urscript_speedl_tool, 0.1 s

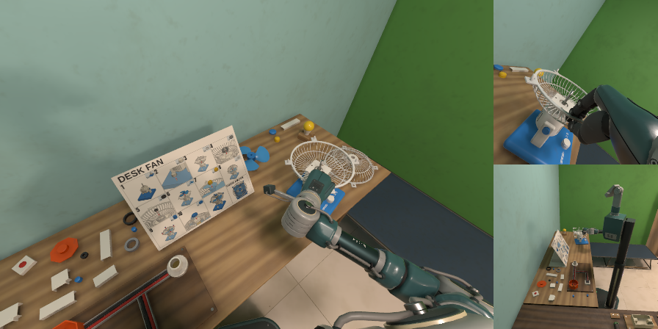R 217 542 384, 26 85 46, 51 -53 67, 0, tips 15 41 123, 25 50 125, 7 53 124, -10 43 56, -22 42 51. Base. Camera 726, 0 75 66, 100 0 0

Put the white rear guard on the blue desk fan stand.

speedl(in_tool([0.000, -0.007, 0.016, 0.00, 0.00, 0.00]), a=5)
rq_move(255)
set_thumb([0.000, 0.000, 0.000])
set_index([0.000, 0.000, 0.000])
set_middle([-0.002, -0.012, -0.012])
set_ring([0.000, 0.000, 0.000])
set_little([0.000, 0.000, 0.000])
set_base([0.000, 0.000, 0.00])
